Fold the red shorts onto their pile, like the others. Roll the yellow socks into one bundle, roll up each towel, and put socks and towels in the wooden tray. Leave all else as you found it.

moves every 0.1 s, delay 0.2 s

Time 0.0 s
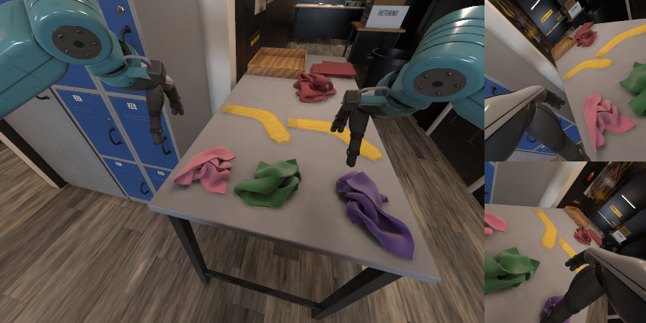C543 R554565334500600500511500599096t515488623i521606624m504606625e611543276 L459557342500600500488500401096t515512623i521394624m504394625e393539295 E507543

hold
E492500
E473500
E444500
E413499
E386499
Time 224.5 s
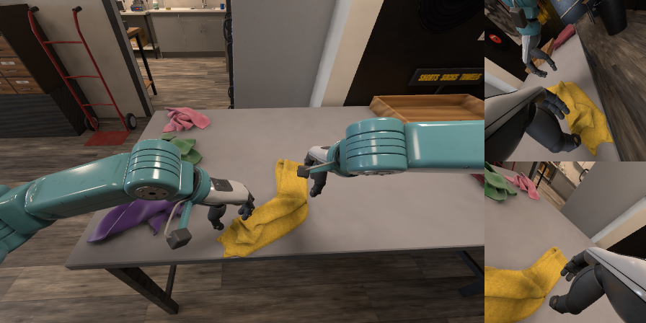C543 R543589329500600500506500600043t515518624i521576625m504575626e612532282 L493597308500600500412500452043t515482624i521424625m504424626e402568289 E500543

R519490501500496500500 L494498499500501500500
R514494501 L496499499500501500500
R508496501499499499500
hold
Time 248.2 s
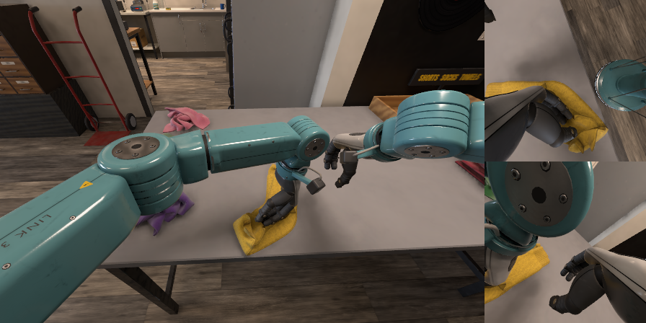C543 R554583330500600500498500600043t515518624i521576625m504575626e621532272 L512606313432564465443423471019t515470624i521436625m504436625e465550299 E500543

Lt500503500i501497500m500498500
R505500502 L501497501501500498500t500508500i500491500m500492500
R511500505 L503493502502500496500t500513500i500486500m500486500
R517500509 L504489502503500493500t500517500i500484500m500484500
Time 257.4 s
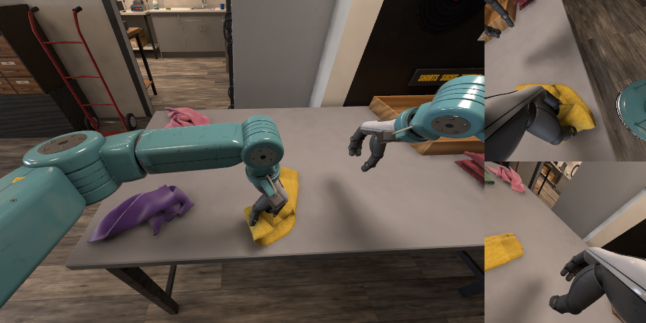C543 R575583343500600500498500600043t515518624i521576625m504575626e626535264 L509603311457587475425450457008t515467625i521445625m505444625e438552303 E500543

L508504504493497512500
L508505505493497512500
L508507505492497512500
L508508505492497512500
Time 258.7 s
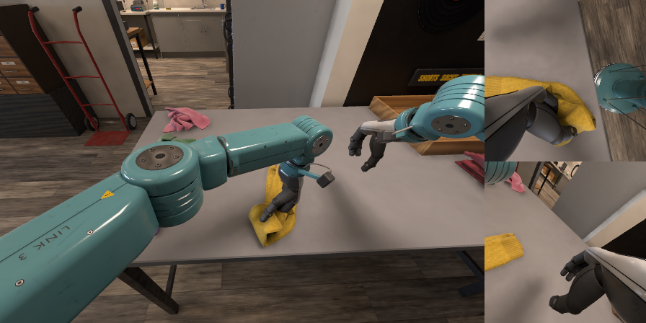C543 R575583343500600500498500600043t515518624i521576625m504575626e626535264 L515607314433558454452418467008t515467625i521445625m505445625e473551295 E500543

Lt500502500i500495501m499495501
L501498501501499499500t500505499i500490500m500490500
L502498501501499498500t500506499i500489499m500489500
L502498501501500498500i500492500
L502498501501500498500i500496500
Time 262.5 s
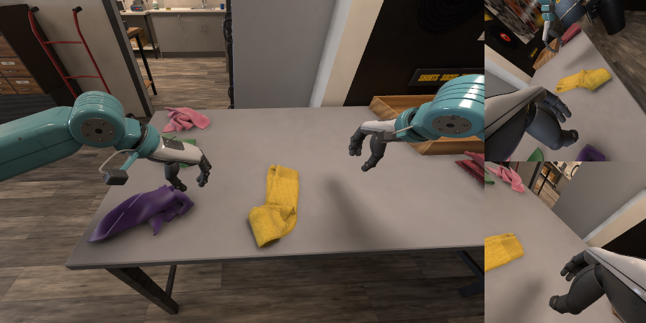C543 R575583343500600500498500600043t515518624i521576625m504575626e626535264 L469588326500600501411501454026t515474624i521433625m504433625e385550281 E500543

R494501498500503500500t500498500i500502500m500502500
R486502495501506500500t500492500i500508500m500508500
R478503492502509499500t500491500i500509500m500510500
R473503491502512499500i500507500
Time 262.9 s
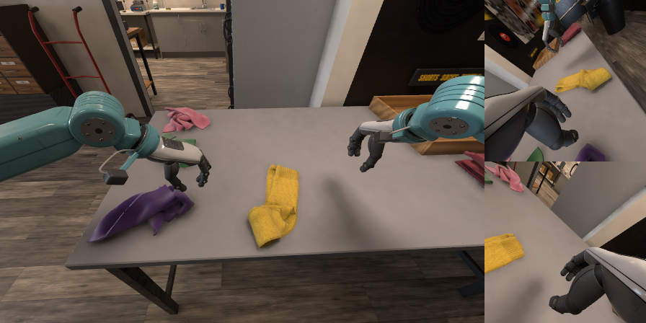C543 R572583342500600500503500600048t515516624i521578626m504578626e625535266 L469588326500600501411500454026t515474624i521433625m504433625e385550281 E500543

R471504490502514500500t500496500
R471504490501514500500
R470504490501513499500e478493527
R470504490502513499500
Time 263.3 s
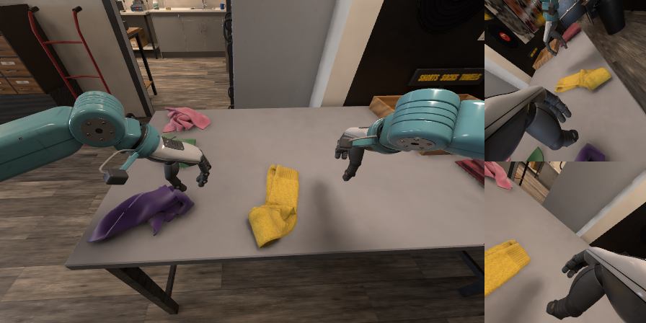C543 R562585338501600503520497598061t515509624i521585626m504585626e621534272 L469588326500600501411500454026t515474624i521433625m504433625e385550281 E500543

R470504489502513499500
R470504489502514500500
R470503490502514500500
R471504490501513499500e463498525
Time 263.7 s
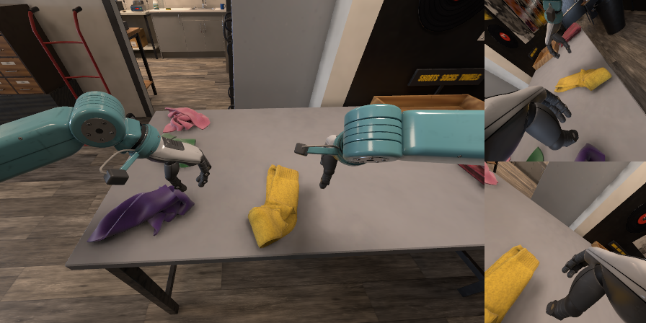C543 R549586334503600505538494592062t515508625i521585626m504585626e610532284 L469588326500600501411500454026t515474624i521433625m504433625e385550281 E500543

R477503492501510499500e469492518
R483502495501507500500e477489511
R491501497500504500500e486493506
hold
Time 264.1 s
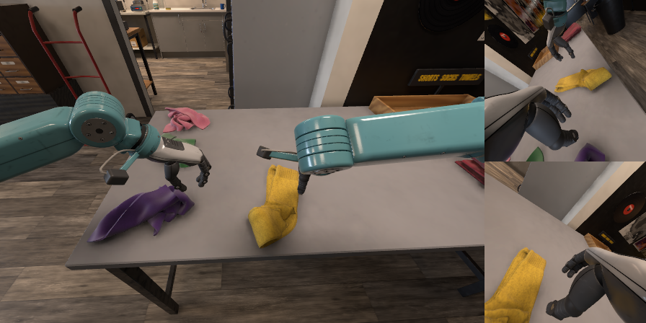C543 R537588330504600507555491583062t515508625i521585626m504585626e593530295 L469588326500600501411500454026t515474624i521433625m504433625e385550281 E500543

hold
hold
R495500497501502500500t500503500i500498500m500497500e491498503 L498498505
R488501494503505499500t500505500i500495500m500495500e481493507 L496497510
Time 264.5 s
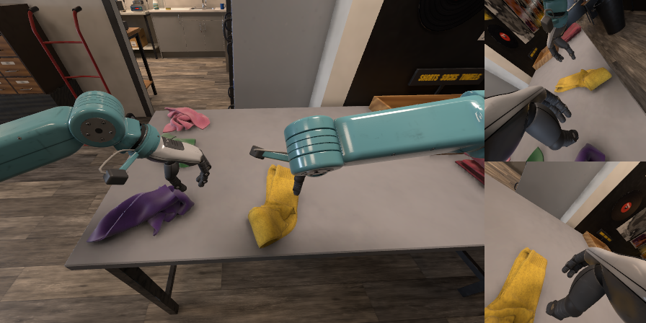C543 R537588329505600507556491583062t515508625i521585626m504585626e591529296 L469588326500600501411500454026t515474624i521433625m504433625e385550281 E500543

R481502490504508497500t500505500m500495500e468491511 L494496516
R477503487504510496500t500505500i500495500m500495500e458491512 L492495520
R476505486504511496500i500498500m500498500e453491510 L492494521
R476507486505511495500t500510499i500494499m500496499e451491507 L493495520
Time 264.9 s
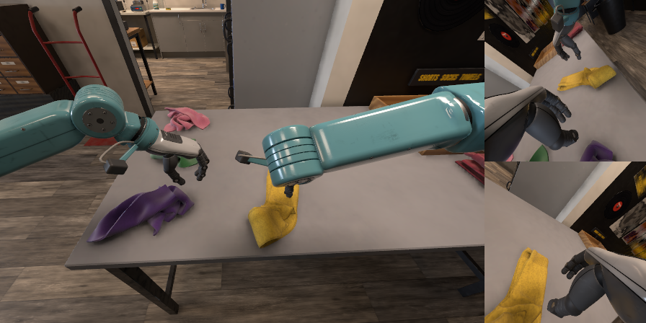C543 R530588325509599511564485575052t515513625i521580626m504580626e579526300 L467586332500600500411500454026t515474624i521433625m504433625e386549282 E500543

R476507486505512494500t500501500i500498500m500499500e448494504 L495496518
R477507485504513494500i500501500e449498501 L495496517
R478508485504513494500i500502500m500501500e451501498 L496497515500500500500
R478509485504512494500e451500494 L497497514
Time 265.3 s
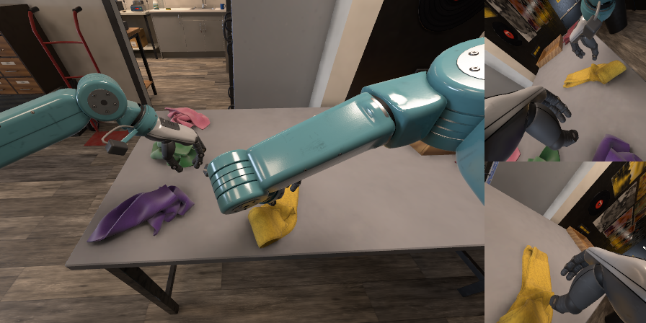C543 R521591320518597516574476563044t515518624i521576625m504578625e562524302 L464585339500600500411500454026t515474624i521433625m504433625e388549284 E500543

R479509484504512493500e450500490 L497498513
R481510485504513493500e454502488 L498498511
R483515487504512494500e459509488 L499498510
R486519489503509495500e466513489 L499498508
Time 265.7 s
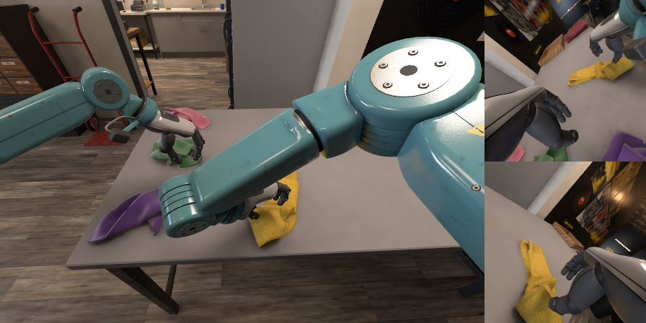C543 R511596313533593517582463544047t515516625i521578625m504578625e536525298 L463583346500600500411500454026t515474624i521433625m504433625e392548287 E500543

R493523494501505497500e481518495 L499499505
R500525499e497522502
R504521502e503519504
R505515502e503513503
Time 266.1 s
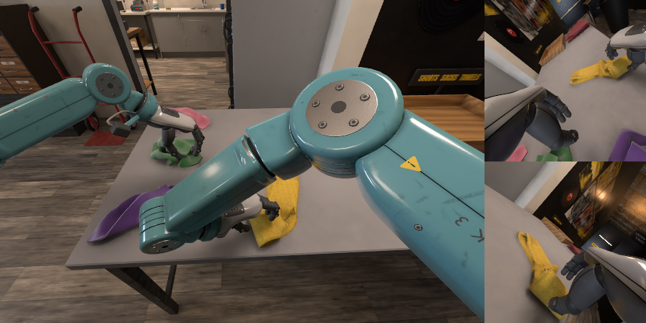C543 R508603310539591516583458535047t515516625i521578625m504578625e526530295 L462583348500600500411500454026t515474624i521433625m504433625e393548288 E500543

R503508501e503507502
hold
hold
hold
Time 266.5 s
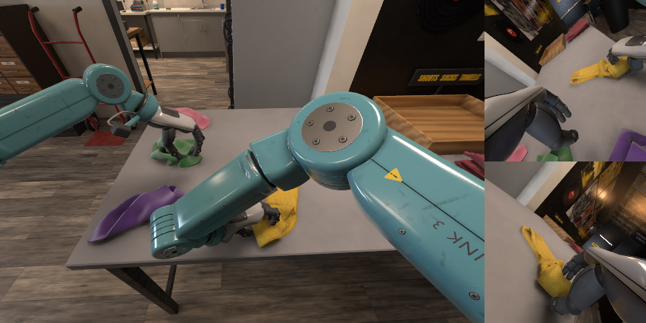C543 R510609311539591516583458535047t515516625i521578625m504578625e527536297 L462583348500600500411500454026t515474624i521433625m504433625e393548288 E500543

Rt500503500i500498500m500497500
R501501501t500509500i500492500m500492500
Rt500512500i500489500m500488500
R501501500t500512500i500489500m500488500
R501501500t500511500i500489500m500488500
R501501501t500506498i500496499m500498499
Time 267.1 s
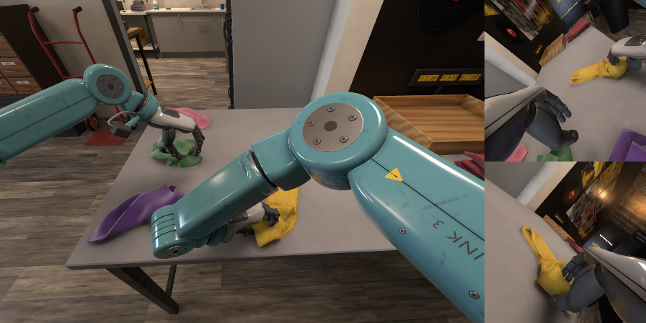C543 R510610311539591516584458535029t515525625i521569625m504569625e528536297 L462583348500600500411500454026t515474624i521433625m504433625e393548288 E500543

R501501501t502518494i499488496m500494497
R501501501t503528488i499482493m500490496
R502502500t503527489i499482494
Rm501491497
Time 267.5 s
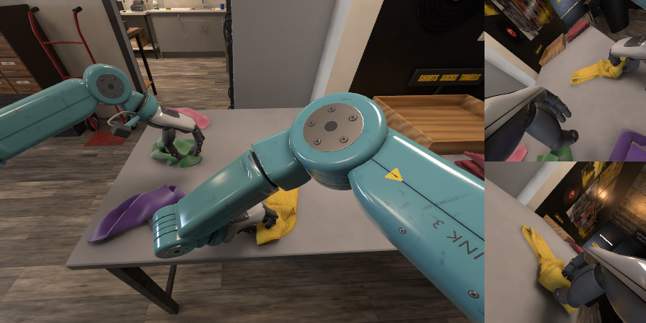C543 R510610311539591516584458535008t516537622i521560624m504561624e528536297 L462583348500600500411500454026t515474624i521433625m504433625e393548288 E500543

R501501500t502522490
R501501501t502520492i500485495m501492497
Rt501516494i500487496m500493498
Rt501513495i500489496m500494498
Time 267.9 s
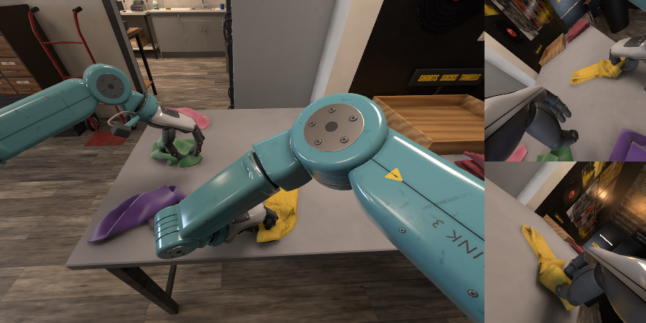C543 R511610311539591516583458536006t516539622i520559624m504559624e528536297 L462583348500600500411500454026t515474624i521433625m504433625e393548288 E500543

Rt500511496i499491497m500494498
Rt500508498i499493498m500496499
Rt500506499i500495499
Rt500505499i500496499m500497499
Rt500504499i500497499
Rt500503499
Rt499501500i500498500m500498500
R501498500499500503500i500499500e509500504
R502495501498499506500t499501500m500499500e517497507
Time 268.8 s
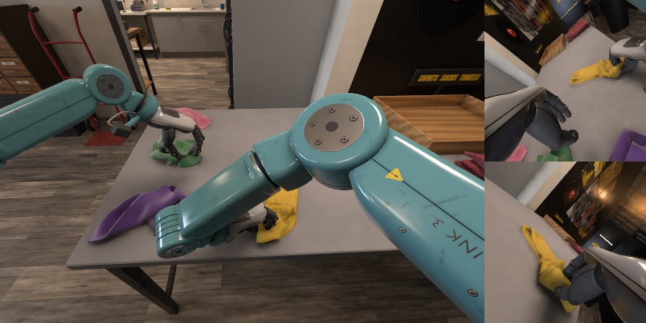C543 R511610311539591516583458535008t516536624i521559625m504559625e528537297 L462583348500600500411500454026t515474624i521433625m504433625e393548288 E500543

R504492501496498510500m500498499e525494509
R504489501495498512500e535495511
R505488502494497513500e538498510
R505490503494497513500m500499500e538499508
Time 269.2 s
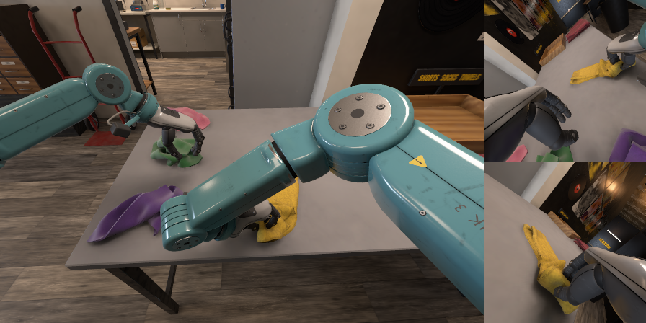C543 R512608311528595513587469539009t515534625i521559625m504558625e535535300 L462583348500600500411500454026t515474624i521433625m504433625e393548288 E500543

R505492503493497513500e534492505
R505494502493496513500e531485502
R505494503493496513500e530485500 L500500500
R506495503493495512500
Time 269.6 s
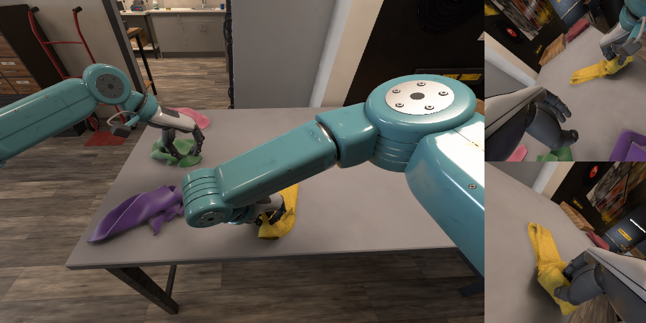C543 R513604312508600504589491545009t515534625i521559625m504558626e550533303 L462583348500600500411500454026t515474624i521433625m504433625e393548288 E500543

R507496504493494512500
R507496505493494512500
R506497505493494511500
R506498505493493511500
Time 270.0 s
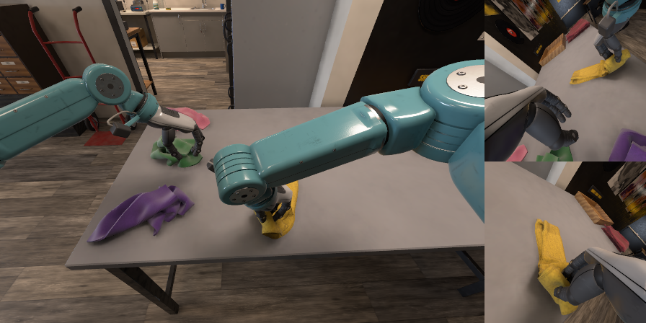C543 R515602313490599494585512552009t515535625i521559625m504558626e564529303 L462583348500600500411500454026t515474624i521433625m504433625e393548288 E500543

R506499505492493511500
R506499505492493511500
R506500505492493510500
R506500506492493510500e525513493
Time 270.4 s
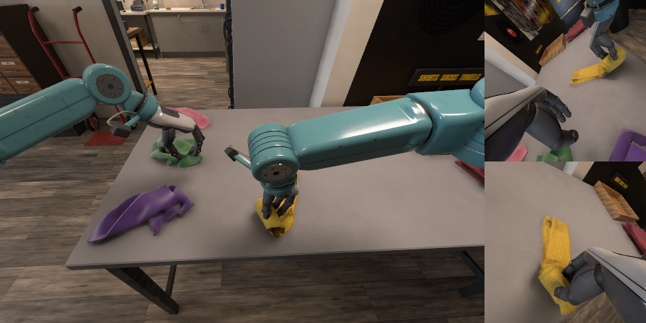C543 R517601315473594479574534558009t515535625i521559625m504558626e581531300 L462583348500600500411500454026t515474624i521433625m504433625e392548288 E500543

R506501506491493510500t500501500
R506503506491493510500
R506504506491493510500
R506505507490494509500
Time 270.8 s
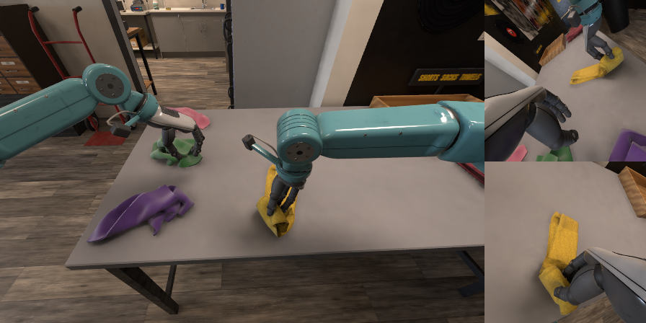C543 R519600316464587466563550560009t515534625i521559625m504558626e589535298 L462583348500600500411500454026t515474624i521433625m504433625e392548288 E500543

R505505507490493509500
R505506507490493509500
R505507506490493508500
R505508506491493508500
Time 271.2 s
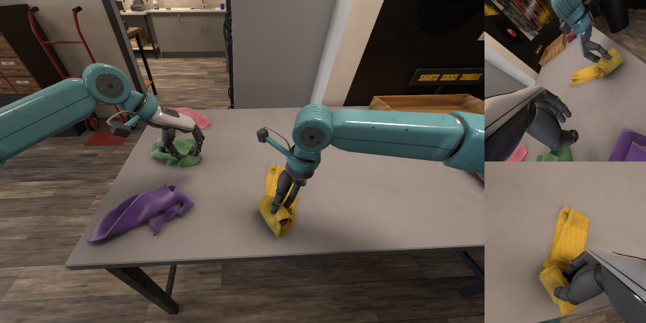C543 R521602319457573447547568556009t515534625i521559625m504558626e595542295 L462583348500600500411500454026t515474624i521433625m504433625e393548288 E500543

R504507506493494506500
R502505504494496504500
R501502502497497502500
R500501501
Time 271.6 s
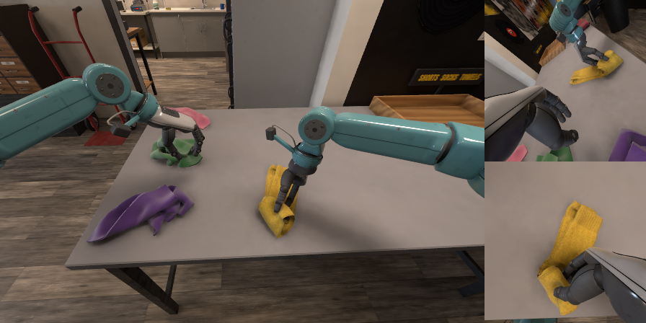C543 R523605321456563437536577552009t515534625i521559625m504558626e595545295 L462583348500600500411500454026t515474624i521433625m504433625e392548288 E500543

R500500500500500500500t500502499
hold
hold
R500501501498498501500
R501502502496496502500
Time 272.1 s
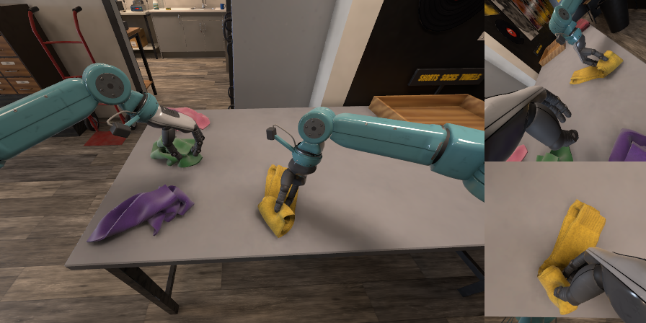C543 R523605321456561435534579551009t515535624i521558625m504558626e594547296 L462583348500600500411500454026t515474624i521433625m504433625e393548288 E500543

R501503503493494504500
R501503504491493505500
R500503504491492505500
R500503503491492505500
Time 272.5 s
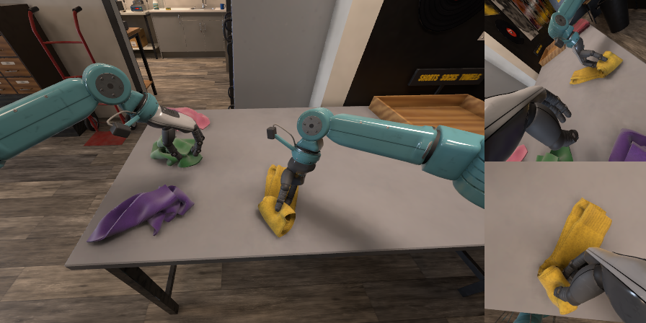C543 R523606322458552426526585545008t515535624i521558625m504557625e591549297 L462583348500600500411500454026t515474624i521433625m504433625e393548288 E500543

R500503502492493504500
R501502502495495503500
hold
R500500500499499501500
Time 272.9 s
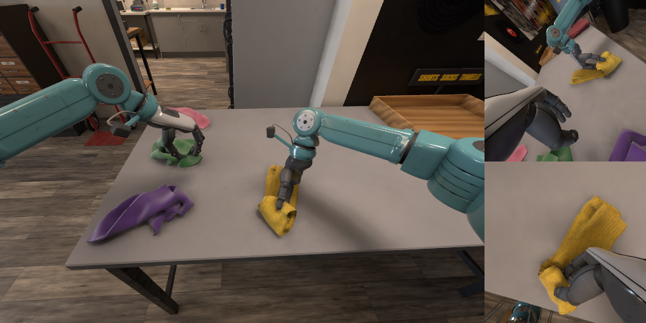C543 R524606323463542417517591538008t515535624i521558625m504557625e586552299 L462583348500600500411500454026t515474624i521433625m504433625e393548288 E500543

hold
hold
R500500501500500499500
R501500501501500499500t500499500i500501500m500502500
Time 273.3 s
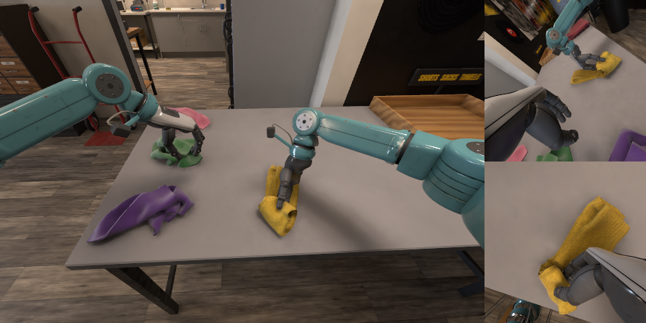C543 R524606323464540416515592537008t515535624i521558625m504557625e585553299 L463583348500600500411500454026t515474624i521433625m504433625e393548288 E500543

R501499501502500499500t500496500i500505500m500506500
R501498501502500499500t500493500i500507500m500509500
R500498502502500499500i500506500m500508500
R500499502502500499500i500504500m500507500
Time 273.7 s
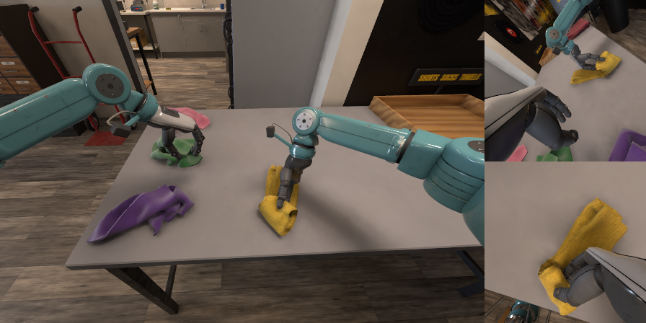C543 R524606323465543417517590539016t515531624i521562625m504562625e585552299 L462583348500600500411500454026t515474624i521433625m504433625e393548288 E500543

R501499501
R501499501501500500500m500505501
hold
hold
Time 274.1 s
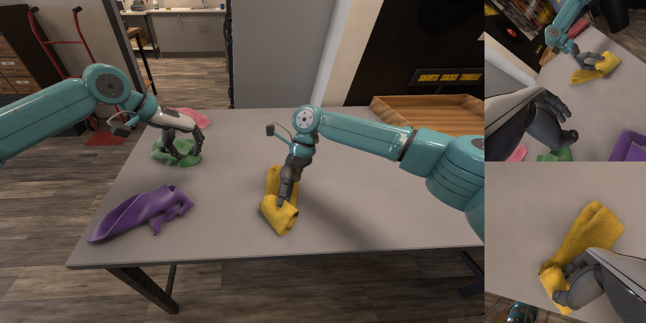C543 R524605324465545418518589541024t515527624i521566625m504566625e585551299 L462583348500600500411500454026t515474624i521433625m504433625e393548288 E500543

hold
R502500505503500499500t500494500i500506500m501509501
R505498510505500498500t500490500i500510500m501515500e500491501
R506495514508500496500m501516500
R506494514512500495500m500513500
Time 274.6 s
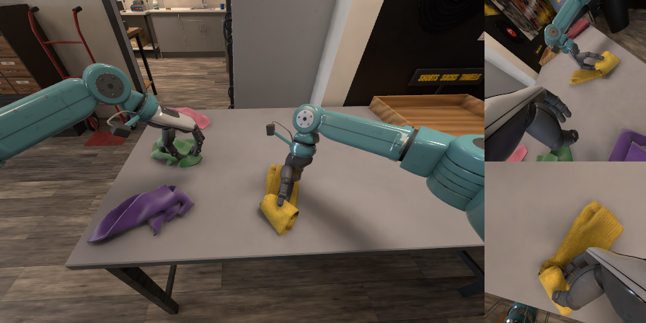C543 R525605325466548419518588544030t515525624i521569625m504569625e585549299 L462583348500600500411500454026t515474624i521433625m504433625e393548288 E500543

R504491509514500494500m500509500
R502487504514500495500
R500483501513500495500m499502500
R499482500513500494500m499494500
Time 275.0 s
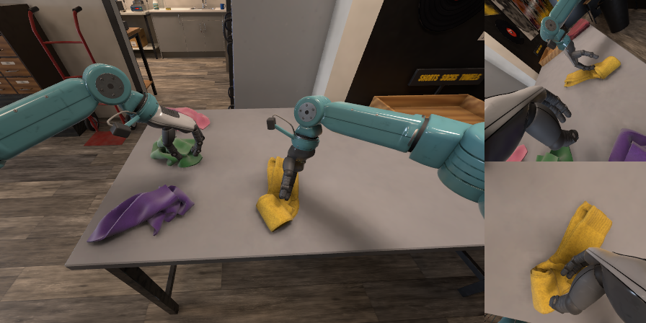C543 R527603330469561427524579556047t515518624i521576625m505582625e587545299 L462583348500600500411500454026t515474624i521433625m504433625e393548288 E500543

R499485499513500494500m499492500
R500488499513500494500
R500492498513500494500
R498494497513501494500
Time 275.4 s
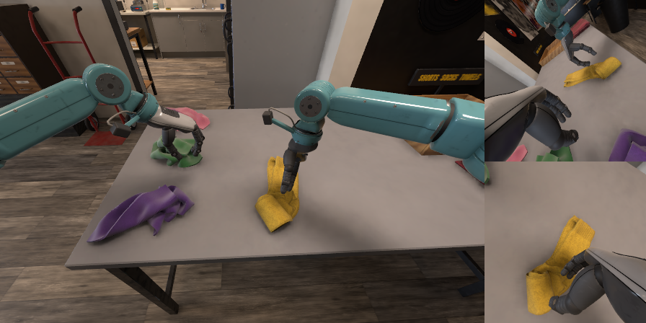C543 R527596331475577441530564571046t515517624i521576625m504580625e591538297 L463583348500600500411500454026t515474624i521433625m504433625e393548288 E500543

R497496496513501494500
R498497495513500494500e501488498
R498497493513501494500
R497497492513501494500
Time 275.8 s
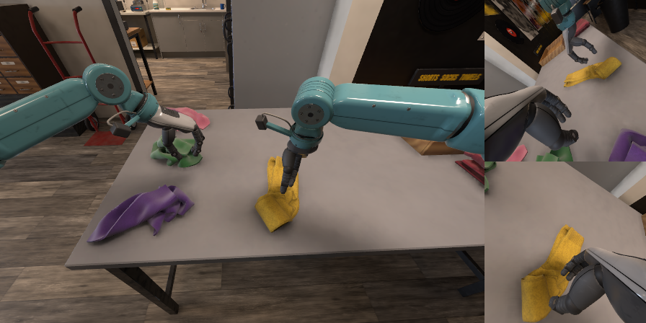C543 R527594330482589458536545582044t515517624i521576625m504577625e592534296 L462583348500600500411500454026t515474624i521433625m504433625e393548288 E500543

R496497491513501494500
R495498490513502494500
R495498489513502494500
R495499488513502494500
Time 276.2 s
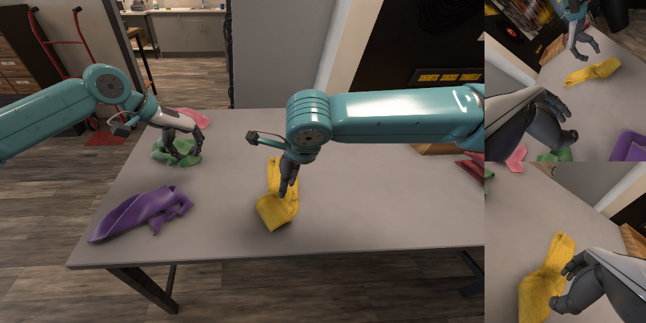C543 R526593328490597477540525588044t515517624i521576625m504577625e591530296 L462583348500600500411500454026t515474624i521433625m504433625e393548288 E500543

R495499488513502493500
R494499486513503493500e476494507
R493500485512503494500e472489506
R493500485512503494500e469486505
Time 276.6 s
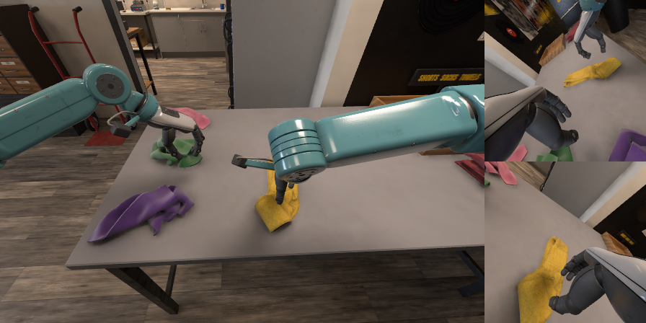C543 R524592323500600500545500589044t515517624i521576625m504577625e582526299 L462583348500600500411500454026t515474624i521433625m504433625e393548288 E500543

R495500488510502494500e470488503
R496500491507501496500
R498500495503501498500
hold
